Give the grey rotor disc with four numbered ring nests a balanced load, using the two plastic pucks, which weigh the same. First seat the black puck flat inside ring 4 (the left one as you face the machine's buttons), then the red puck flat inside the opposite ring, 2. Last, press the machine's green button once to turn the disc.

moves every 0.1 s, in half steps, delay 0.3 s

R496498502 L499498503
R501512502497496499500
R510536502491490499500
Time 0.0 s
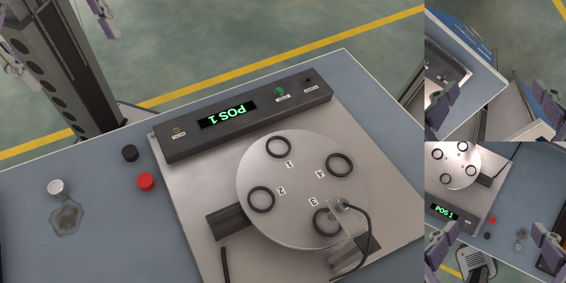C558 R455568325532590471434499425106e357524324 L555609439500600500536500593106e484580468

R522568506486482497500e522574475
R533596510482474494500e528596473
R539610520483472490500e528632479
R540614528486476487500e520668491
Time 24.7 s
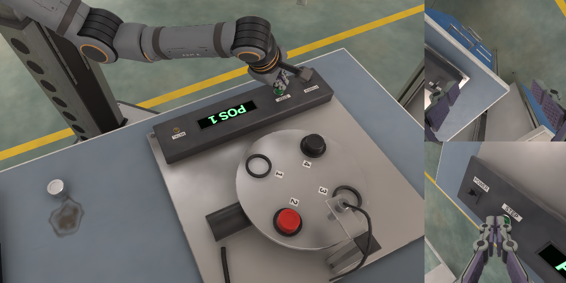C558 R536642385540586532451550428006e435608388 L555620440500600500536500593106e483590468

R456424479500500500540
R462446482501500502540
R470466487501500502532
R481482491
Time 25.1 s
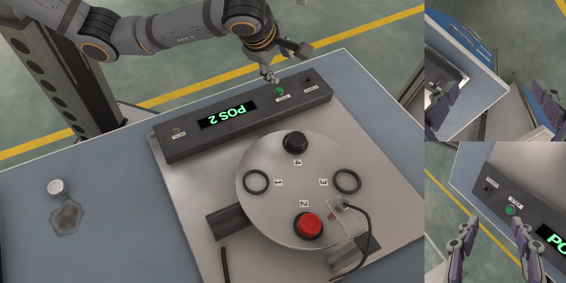C558 R532626382541586532451550428060e436607387 L555619440500600500536500593106e483590468

hold
hold
hold
hold
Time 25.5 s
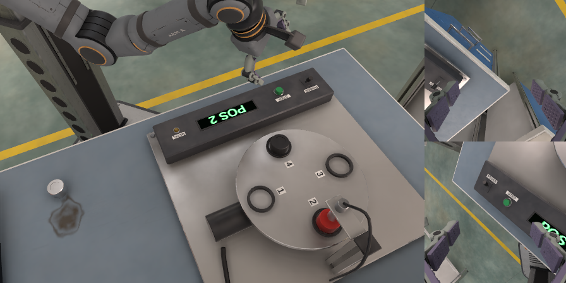C558 R527619380541586532451550428106e435607386 L555619440500600500536500593106e483590468

hold
hold
hold
hold
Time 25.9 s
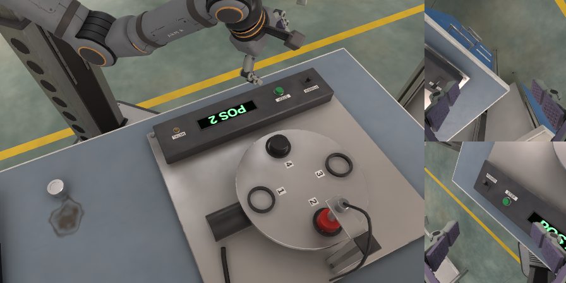C558 R527619380540586532451550428106e435608385 L555620440500600500536500593106e483590468

hold
hold
hold
hold
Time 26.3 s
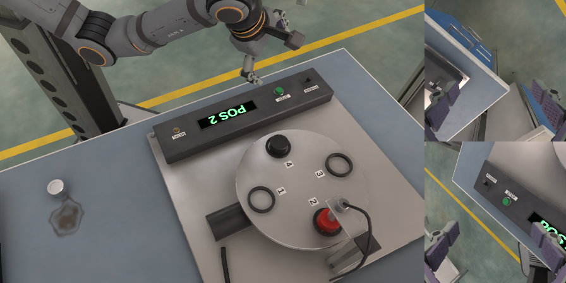C558 R527619380540586532451550428106e435607385 L555620440500600500536500593106e483590468

done
